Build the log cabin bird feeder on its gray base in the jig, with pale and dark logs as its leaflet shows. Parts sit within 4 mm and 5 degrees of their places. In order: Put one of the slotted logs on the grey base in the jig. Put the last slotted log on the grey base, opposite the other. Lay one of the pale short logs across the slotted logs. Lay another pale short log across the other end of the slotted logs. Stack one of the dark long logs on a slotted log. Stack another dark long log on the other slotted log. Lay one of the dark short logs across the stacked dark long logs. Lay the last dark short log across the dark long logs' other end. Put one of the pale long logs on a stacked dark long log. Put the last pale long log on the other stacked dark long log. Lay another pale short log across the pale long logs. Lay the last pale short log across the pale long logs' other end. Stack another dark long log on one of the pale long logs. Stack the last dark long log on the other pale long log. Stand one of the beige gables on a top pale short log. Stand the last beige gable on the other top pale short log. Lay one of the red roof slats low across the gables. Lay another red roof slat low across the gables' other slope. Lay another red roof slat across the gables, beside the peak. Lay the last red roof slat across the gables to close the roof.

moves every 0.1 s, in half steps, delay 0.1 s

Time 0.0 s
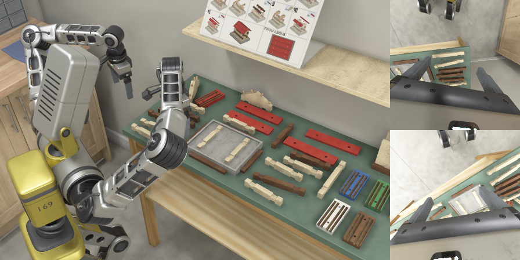C541 R478731520500600500448500586110e476690449 L427736578500600500448500586110e357687592

hold
R501492502502498496500
R504480502505496489500
R507474503507490478500
R512478504510486466500
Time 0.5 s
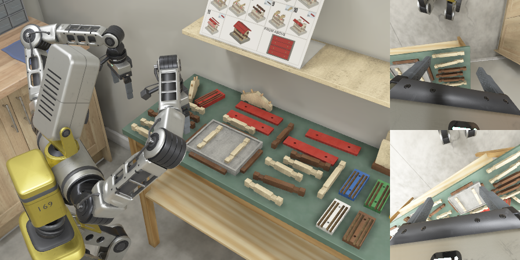C541 R479729520506600502446501584110e475689449 L427736578500600500448500586110e357687592

R516484506513482456500
R516490506514480451500e478480469
R513494505514480446500
R511496505511480446500
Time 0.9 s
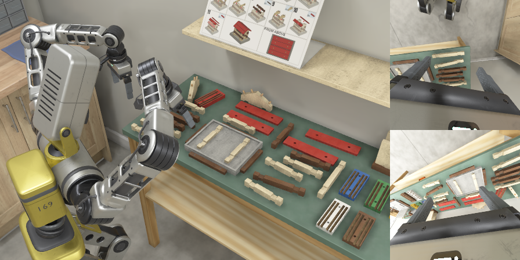C541 R482726521538591514438514577110e471685443 L427736578500600500448500586110e357687592

R508500504509482450500
R505504504507486454500
R501510502505490462500
R500518500503494476500
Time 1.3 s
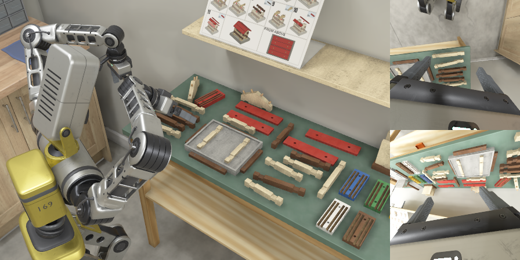C541 R484726522566570526437534570110e467682439 L427736578500600500448500586110e357687592

R500518497501498487500e491494501
R500510500
hold
hold
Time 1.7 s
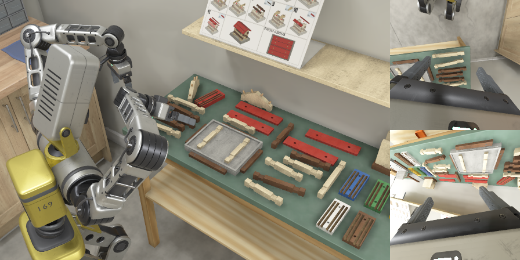C541 R484729522572564527439539569110e465681439 L427736578500600500448500586110e357687592

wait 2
L502500503500500497500
L504500509503498493500
L507500517502496489500
L509500523502494486500e478506501
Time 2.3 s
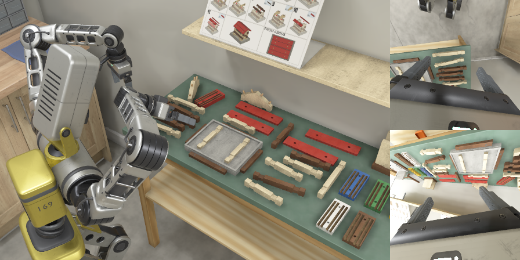C541 R484729522572564527439538569110e466681439 L428736578502600501448500585110e356688592

L512500531503492480500e472504498
L514498537505492477500e464510501
L514496541506492471500e462516505
L518494546507492468500e457520506
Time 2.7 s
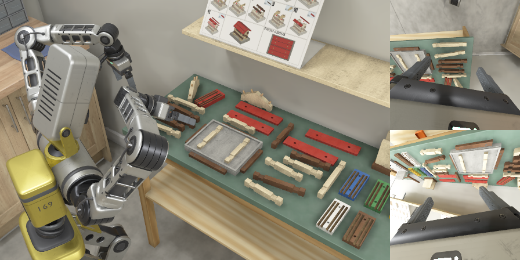C541 R484729522572564527439538569110e466681439 L431736585516599504444506582110e350690593

L520490549507494465500e455522505
L520488552509494461500e452528505
L520486552509494457500e450534506
L523480550509496454500e451542507
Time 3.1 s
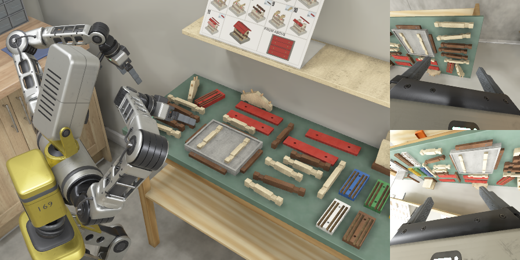C541 R484729522572564527439538569110e466681439 L435734596541590511443517580110e341695594

L523476547511500453500e454548511
L525472539511502450500e456552511
L526466530511506446500e459558512
L529462516511510446500e466564514
